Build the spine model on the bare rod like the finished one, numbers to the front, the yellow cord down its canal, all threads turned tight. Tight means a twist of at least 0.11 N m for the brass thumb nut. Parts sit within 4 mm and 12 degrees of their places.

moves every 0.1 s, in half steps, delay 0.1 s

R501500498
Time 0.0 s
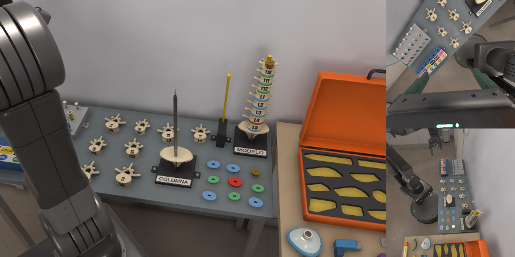C547 R401632408500600500564500424110e445556328

B495502500
B483507500
B469513500
B459517500
B455519501
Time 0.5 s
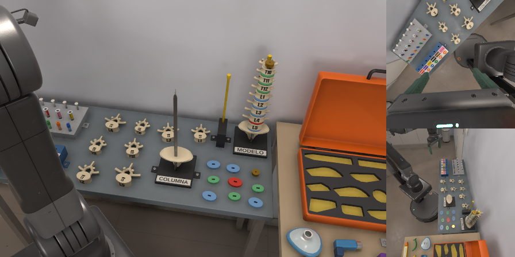C547 R391632404500600500564500423110e438556326

B458517501
B469513500
B484507500
hold
hold
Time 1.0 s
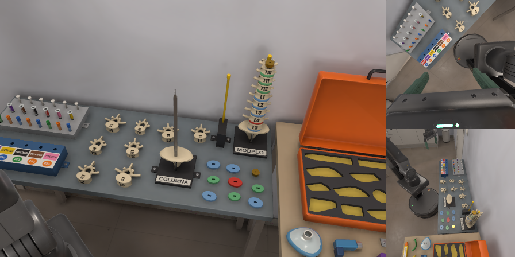C547 R373632399501600500565500424110e418556320

hold
hold
hold
hold
hold
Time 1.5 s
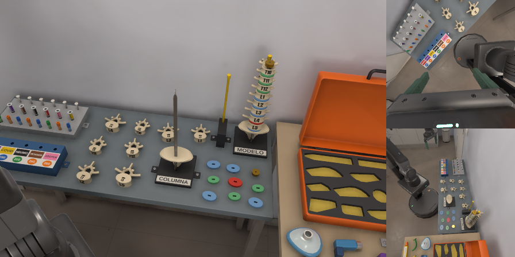C547 R374632399500600500565500424110e419556320

R521510499501498498460
R542524497504494498460
R565538494505492496460
R583548493505490496462
R590552494508488496500
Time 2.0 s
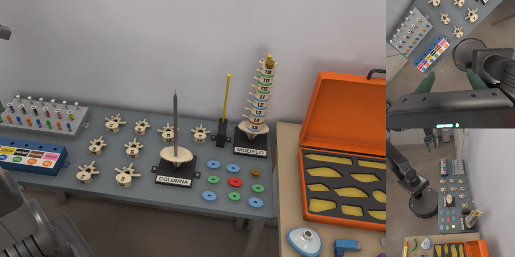C547 R385639398502600503568501427068e421557317

R590552494508488496500
R590552494506488495500
R592552495508488493500
R592552495509490495500
R592550495509490495500
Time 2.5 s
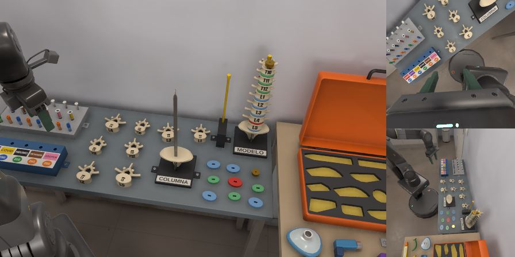C547 R410653397505599510576503435062e421558308

R592550495506488495500
R592550495506488495500
R591550497508490493500
R592550495508490493500
R592552495508490493500
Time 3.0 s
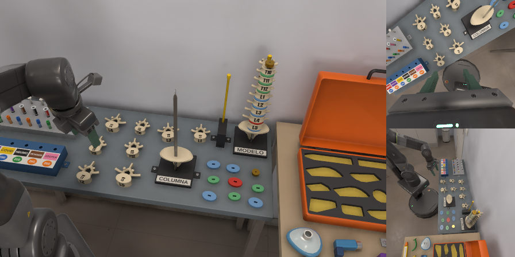C547 R435667396507598518583504444062e414557311

R592552495508492493500
R592552495506492495500
R592552495506490495500
R592552495506490492500
R592550495506492492500
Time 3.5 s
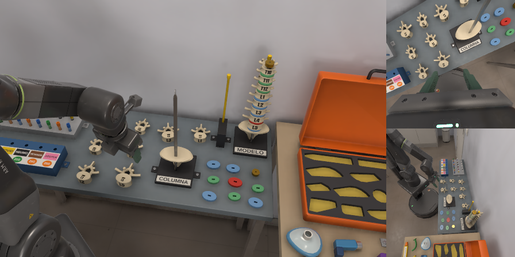C547 R460682395509596525588504452062e415556330

R592552495506492495500
R592552495506492495500
R592552495505492494500
R590552494505492494500
R590552494506492495500
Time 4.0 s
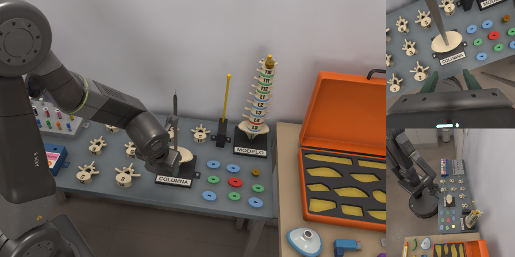C547 R485696394511594531591503460062e433560350

R589552493506492495500
R585550492505492494500
R578546494505492494500
R566538496506492495500
R555530494505494496500
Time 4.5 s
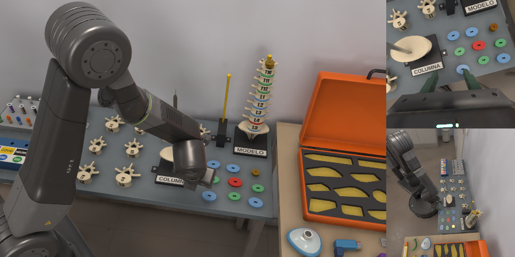C547 R508710392512592538594501467062e459571359

R541522496
R527514498501498498500
R511506499
hold
hold
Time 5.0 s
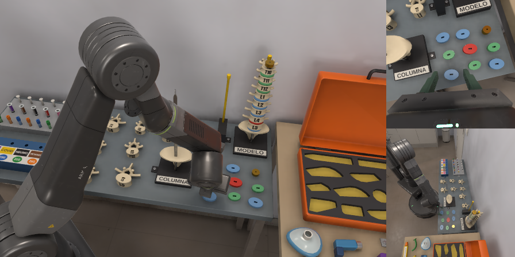C547 R517715392512591540595500470062e469577359

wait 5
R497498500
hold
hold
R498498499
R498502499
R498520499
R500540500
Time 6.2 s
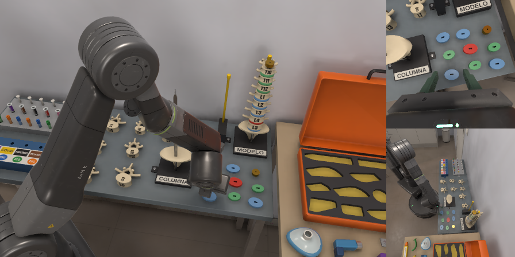C547 R516716392513591540595500469062e469577360

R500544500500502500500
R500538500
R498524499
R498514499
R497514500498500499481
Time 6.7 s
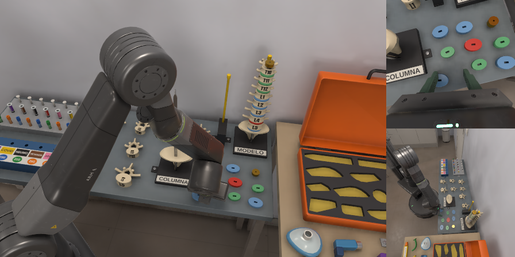C547 R517724392513591540595501469062e476583362

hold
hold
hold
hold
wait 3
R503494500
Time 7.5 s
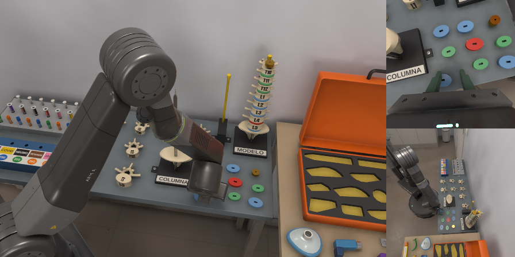C547 R516724392512591541595502469044e476583362

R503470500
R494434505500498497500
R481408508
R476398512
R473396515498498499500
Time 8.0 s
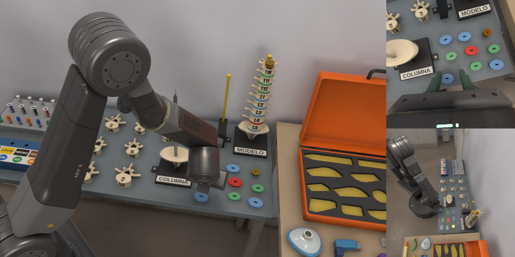C547 R514709393512591540595501469043e466575359

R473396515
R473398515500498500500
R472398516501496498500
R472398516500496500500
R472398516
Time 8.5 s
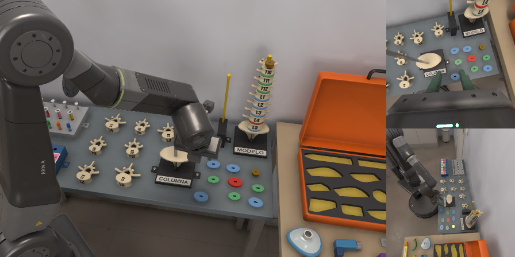C547 R507680398512591540596499472043e442562348

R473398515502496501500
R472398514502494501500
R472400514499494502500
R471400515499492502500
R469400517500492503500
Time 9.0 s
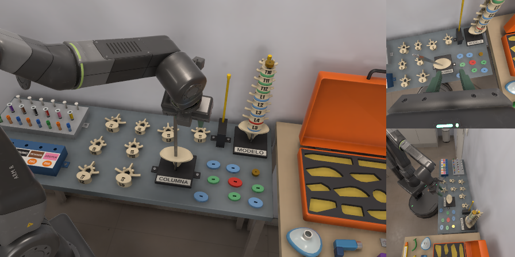C547 R499652402510591540597500476043e424557336

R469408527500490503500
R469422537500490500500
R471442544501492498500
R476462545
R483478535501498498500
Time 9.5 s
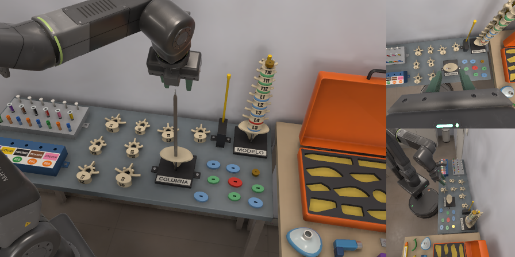C547 R491631411506591541599500484043e416556331

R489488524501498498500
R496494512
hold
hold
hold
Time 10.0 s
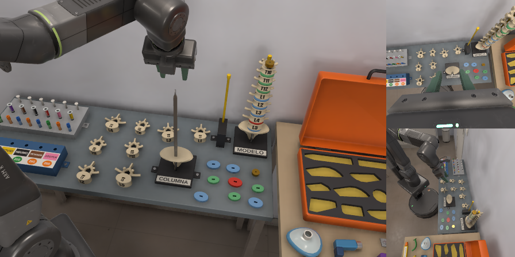C547 R489628416507591541599500484043e417556331

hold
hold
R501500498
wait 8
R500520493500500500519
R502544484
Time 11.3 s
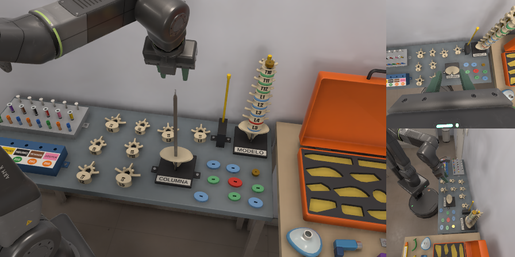C547 R489629415507591542599500484043e417556331

R505568474500502500500
R507584468500504500500
R510594467
R513596467500504500500
R516596469
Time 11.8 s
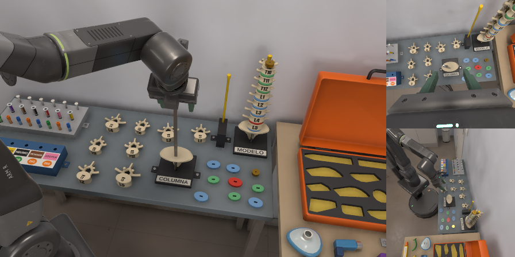C547 R492651408507591542598500483062e419556334

R519594472497504500500
R524594473497506500500
R530594475500506500500
R530594478500506500500
R531594479500506500500
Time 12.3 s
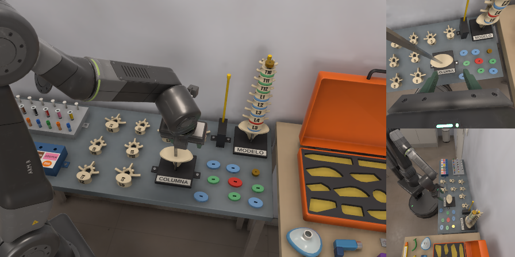C547 R499678401509591541597501478062e432559344

R531594476501506498500
R530592475501506498500
R527586475500506500500
R525580477498506499500
R520568480500506497500
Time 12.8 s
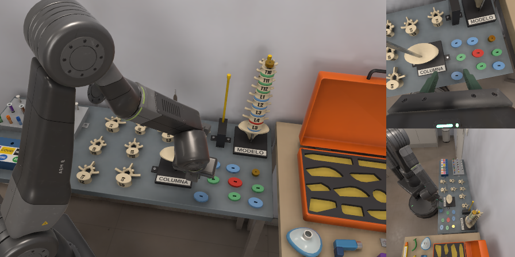C547 R507703394511591540596501472062e453568355

R515554484
R510536487500502500500
R505522491500502500500
R501510496
hold
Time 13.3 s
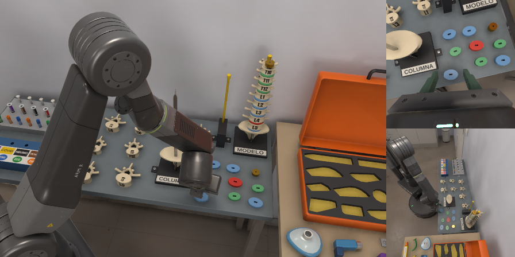C547 R511715391513591540595500469062e466575359

hold
hold
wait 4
R496498499
hold
hold
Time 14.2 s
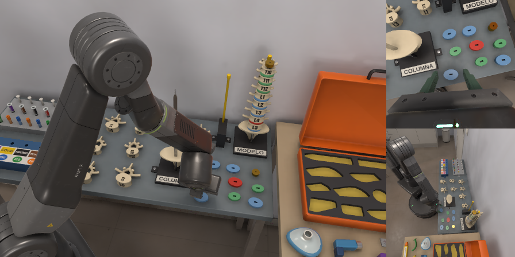C547 R510715391513591540595500469062e466576359

R500498500
R500502500
R497522500
R496540502
R497544500
R498538499
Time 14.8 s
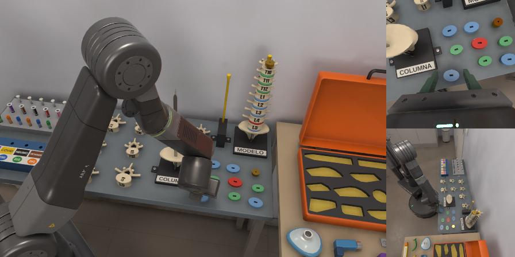C547 R510721392513591540595500469062e470579361

R498526499
R498512499
R498504499
hold
hold
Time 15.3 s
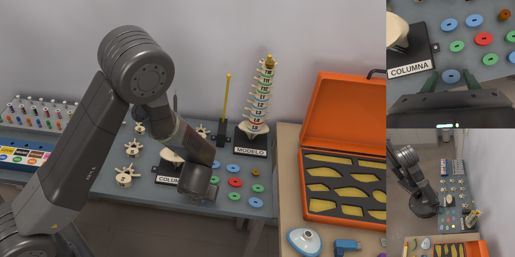C547 R510726392513591540595500469062e475583363

R500498500500502500481
hold
hold
hold
hold
